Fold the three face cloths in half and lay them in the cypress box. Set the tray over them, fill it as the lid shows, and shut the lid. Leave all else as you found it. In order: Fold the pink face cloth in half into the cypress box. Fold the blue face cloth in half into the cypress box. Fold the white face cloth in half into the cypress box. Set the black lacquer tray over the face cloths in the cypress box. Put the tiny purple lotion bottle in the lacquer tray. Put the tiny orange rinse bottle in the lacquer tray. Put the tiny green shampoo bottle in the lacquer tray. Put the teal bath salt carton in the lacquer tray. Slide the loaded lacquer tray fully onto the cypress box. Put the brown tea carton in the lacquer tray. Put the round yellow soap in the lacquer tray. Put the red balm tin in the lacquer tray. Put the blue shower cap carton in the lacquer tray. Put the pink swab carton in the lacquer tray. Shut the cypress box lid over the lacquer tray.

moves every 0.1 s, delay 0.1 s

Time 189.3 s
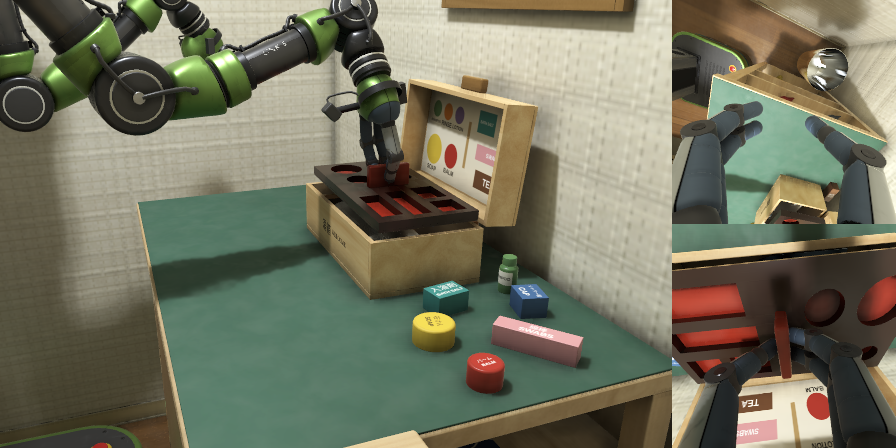C519 R524560489515598512466493594005t500488645i512511646m488511646e435525461 L436547587501600500580500560045t500532645i512469646m488469646e358540544

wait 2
R499499499
R499500500
R498502500499501499500
R497503501
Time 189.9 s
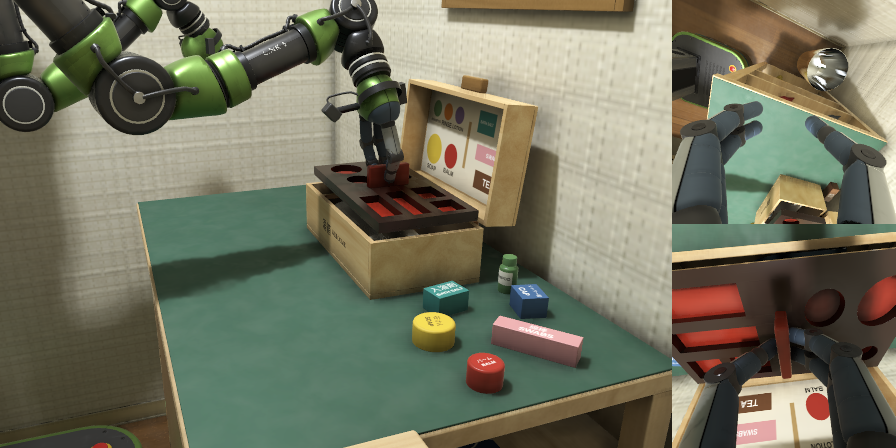C519 R524560490515598512466493594005t500488645i512511646m488511646e435524461 L436547587501600500580500560045t500532645i512469646m488469646e358540544

R497504502498501499500
R497504502
hold
R498502501499500500500
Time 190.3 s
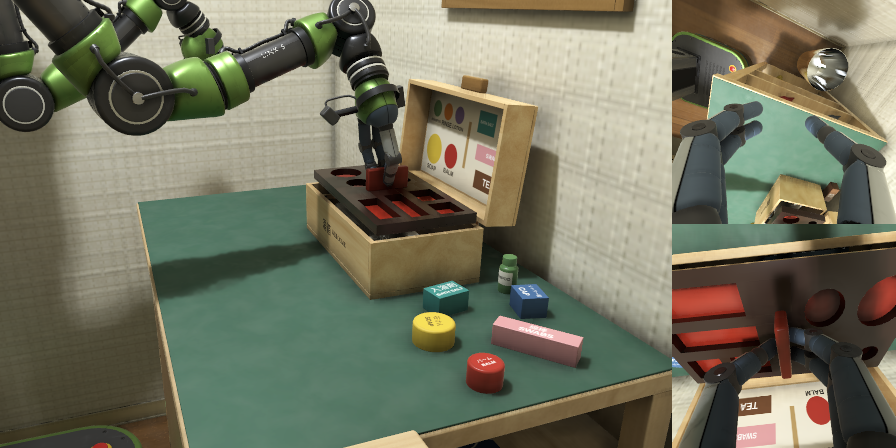C519 R524561490516598511467495594005t500488645i512511646m488511646e435525461 L436547587501600500580500560045t500532645i512469646m488469646e358540544

hold
hold
hold
R498499500
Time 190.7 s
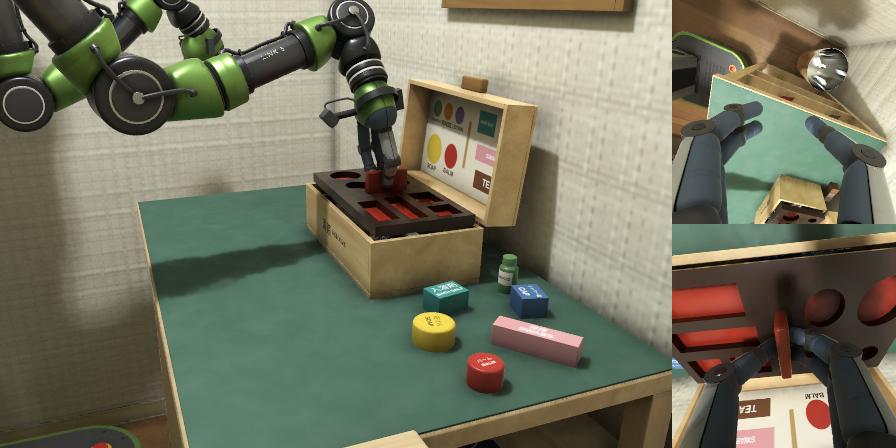C519 R524562491516598510467496594005t500488645i512511646m488511646e434525462 L436547587501600500580500560045t500532645i512469646m488469646e358540544

R498500500499500500500
R498501500
R498502500
R499503500
R499504499
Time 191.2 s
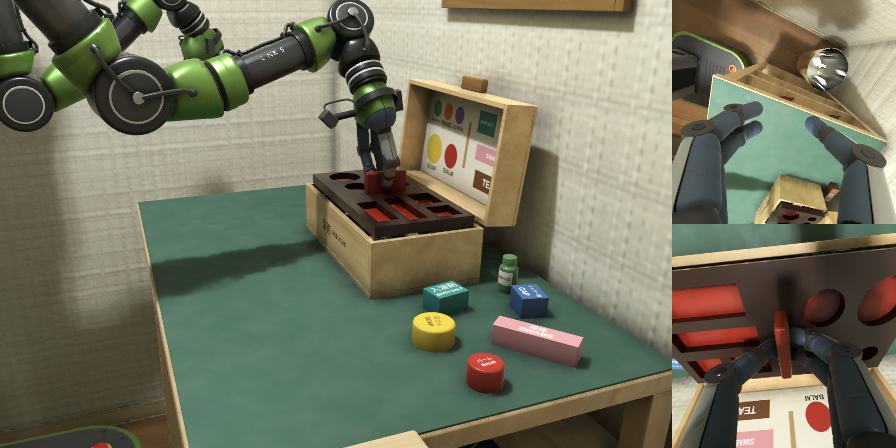C519 R523563491516598509467497594005t500488645i512511646m488511646e434525462 L436547587501600500580500560045t500532645i512469646m488469646e358540544

R499504499
R499504499
R499504499
R499503499
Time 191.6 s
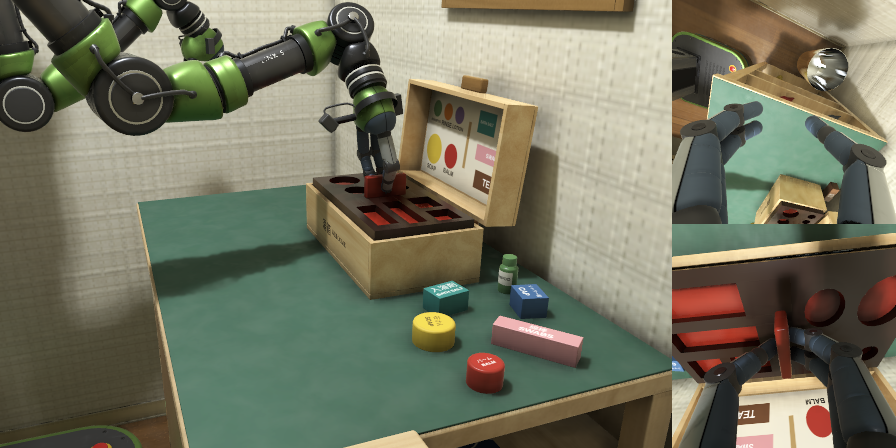C519 R523564491516598509467497594005t500488645i512511646m488511646e434525462 L436547587501600500580500560045t500532645i512469646m488469646e358540544

R499502500
hold
hold
hold
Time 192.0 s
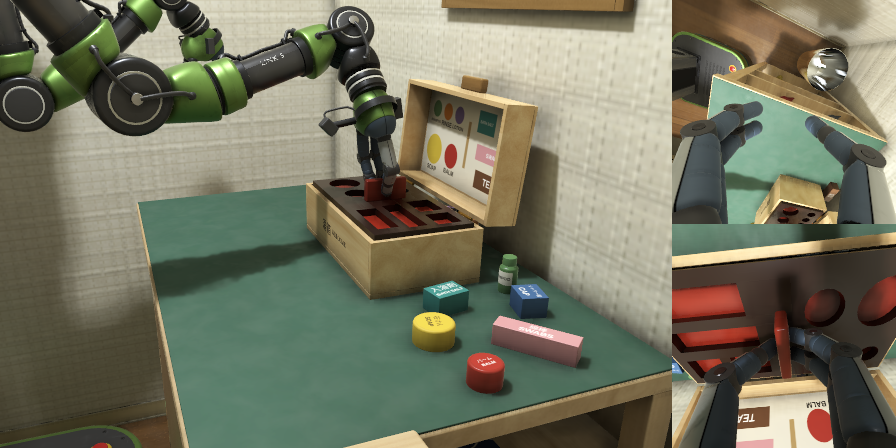C519 R523566491516598509467497594005t500488645i512511646m488511646e434525462 L436547587501600500580500560045t500532645i512469646m488469646e358540544

hold
R499499499
R499500499
R499502499
R499503499
R499504499
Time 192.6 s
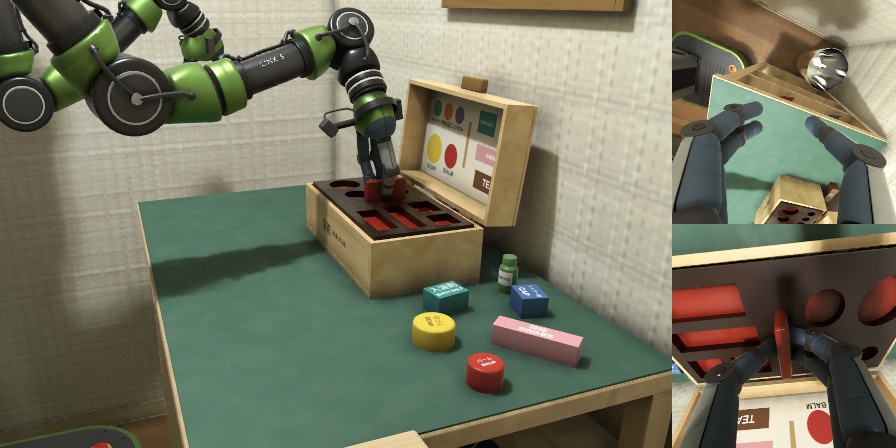C519 R523566491516598509467497594005t500488645i512511646m488511646e434525462 L436547587501600500580500560045t500532645i512469646m488469646e358540544

R499504499501500499500
R499503499
R499502499
hold
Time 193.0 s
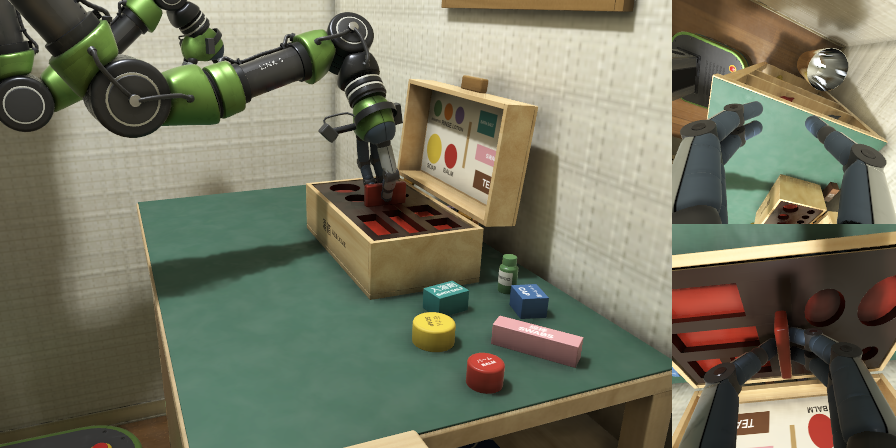C519 R523568491516598509467497594005t500488645i512511646m488511646e433525461 L436547587501600500580500560045t500532645i512469646m488469646e358540544

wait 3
R499499499
R499500499
R499501500
R499501500
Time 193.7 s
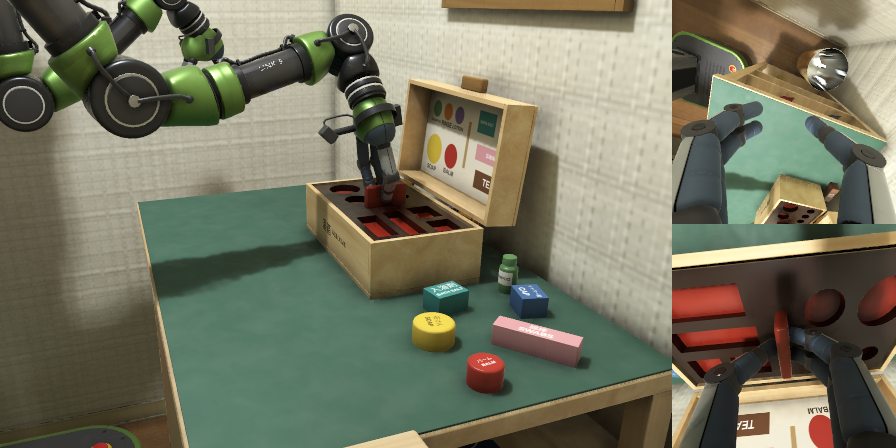C519 R523568491516598509467496594005t500488645i512511646m488511646e433526461 L436547587501600500580500560045t500532645i512469646m488469646e358540544

hold
hold
R498499501
R497499502
R496499504
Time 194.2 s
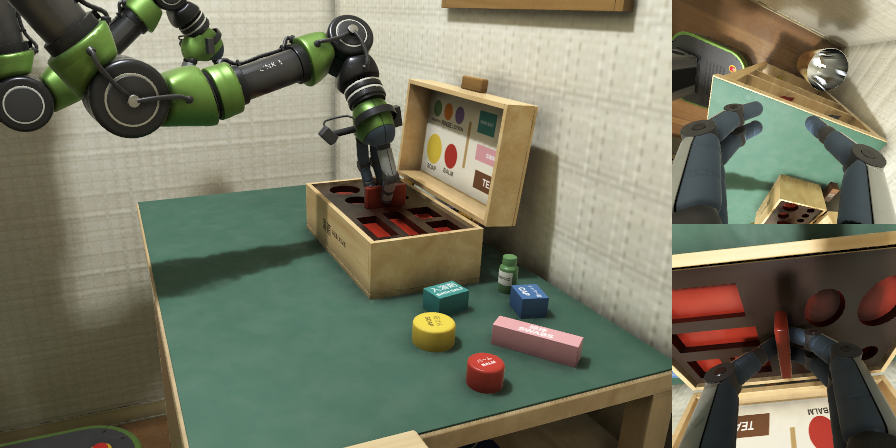C519 R523569491517598509467496594005t500488645i512511646m488510646e433526461 L436547587501600500580500560045t500532645i512469646m488469646e358540544

R495499506
R493499508
R492499511
R491499513
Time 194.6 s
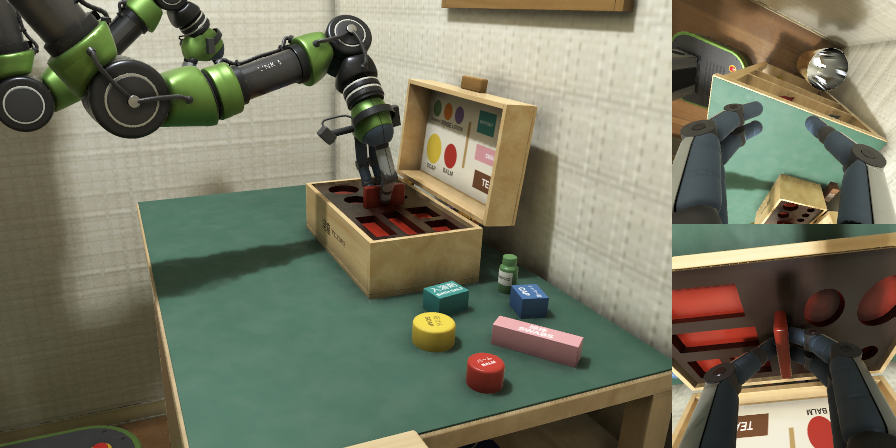C519 R523569492517598509468497595005t500488645i512510646m488510646e433526461 L436547587500600500580500560045t500532645i512469646m488469646e358540544

R491499515
R490499516
R491499516
R491499515
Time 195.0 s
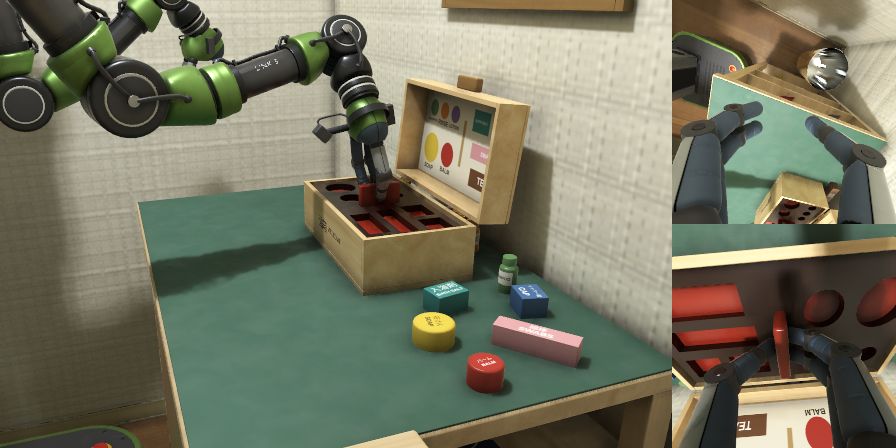C519 R521569495517598509468497595005t500487645i512510646m488509645e432526463 L436547587501600500580500560045t500532645i512469646m488469646e358540544

R491499515
R492499514
R492499513
R493499511t500530484i500476487m500476486
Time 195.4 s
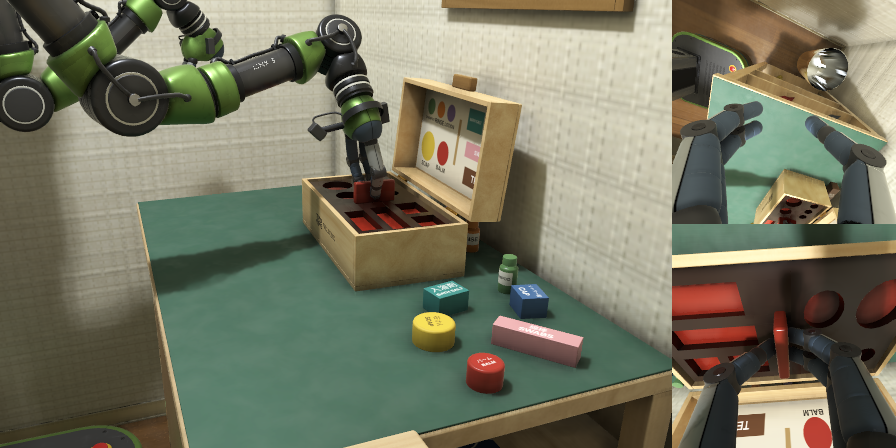C519 R519569498517598509468497595005t500487646i512510645m488509645e431526464 L436547587500600500580500560045t500532645i512469646m488469646e358540544

R494499510
R495499508
hold
hold
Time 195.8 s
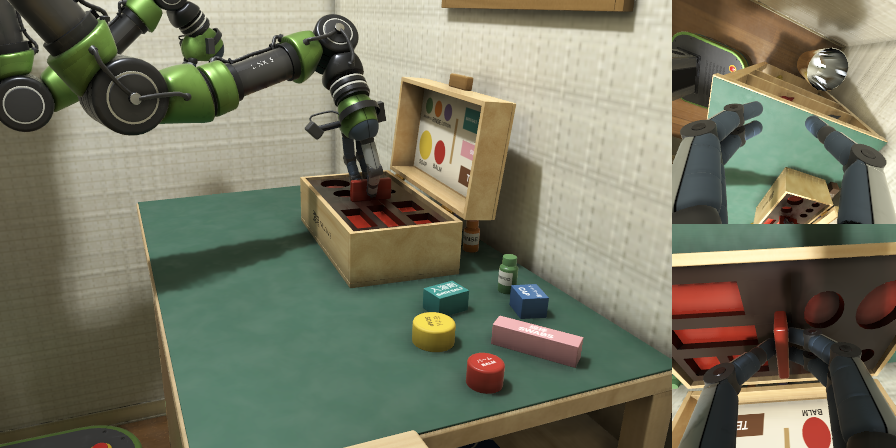C519 R518569500517598509468497595005t500487646i512510646m488509645e431525465 L436547587500600500580500560045t500532645i512469646m488469646e358540544

hold
hold
hold
hold
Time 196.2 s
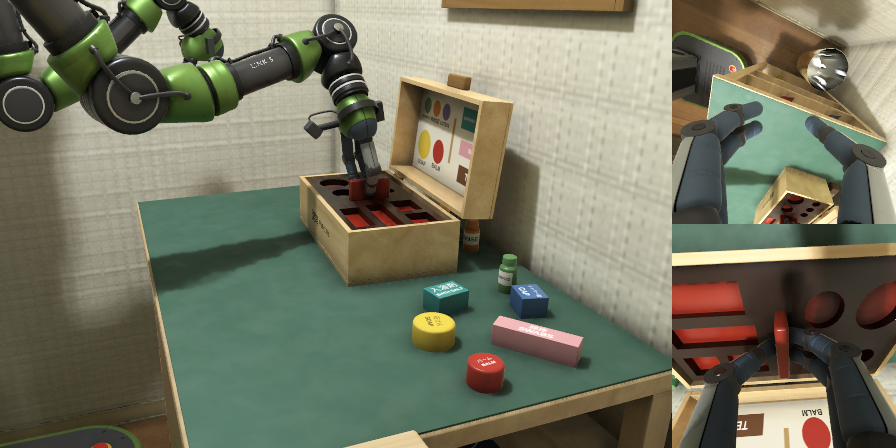C519 R517569501517598509468497595005t500487646i512510646m488509645e431525465 L436547587501600500580500560045t500532645i512469646m488469646e358540544

hold
R497499503500499500500
R497499505
R495499508
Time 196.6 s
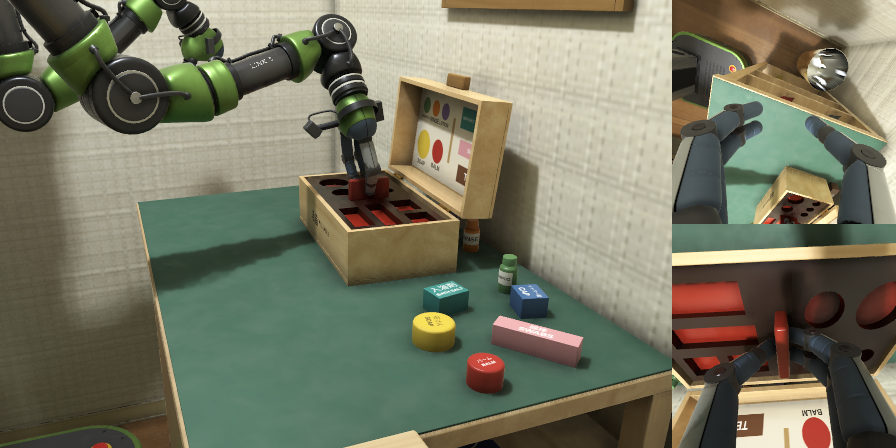C519 R517569502517598509467497594005t500487646i512510646m488509645e431525465 L436547587501600500580500560045t500532645i512469646m488469646e358540544

R494499510
R493499513501498500500
R492499515
R491499516
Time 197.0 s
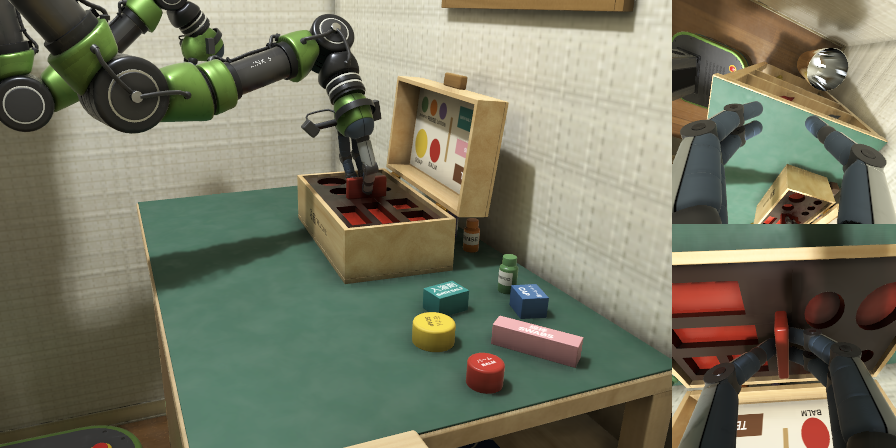C519 R516569504517598509467497594005t500487646i512510646m488509645e431525466 L436547587501600500580500560045t500532645i512469646m488469646e358540544

R491499517500498500500
R491499518500498500500
R491499518500497500500t500530483m500477487
R490499519
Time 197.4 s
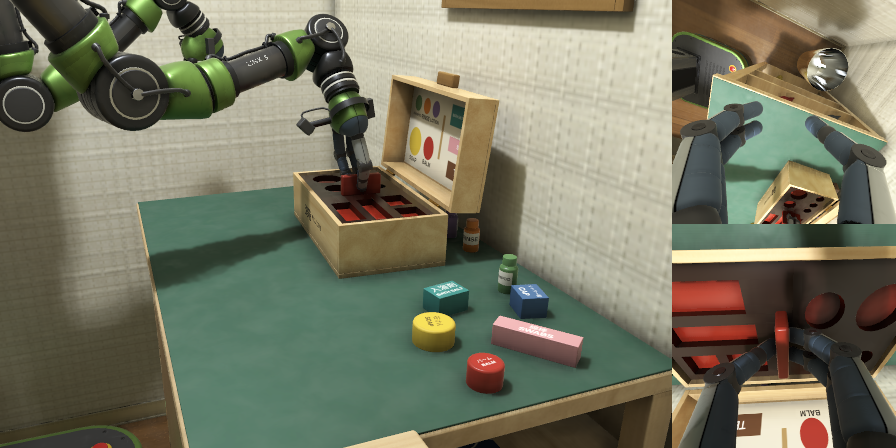C519 R514569509517598509466497594005t500487646i512510646m488509645e430525468 L436547587501600500580500560045t500532645i512469646m488469646e358540544

R490499519501497500500
R490499519
R491499518
R491499517500498500500
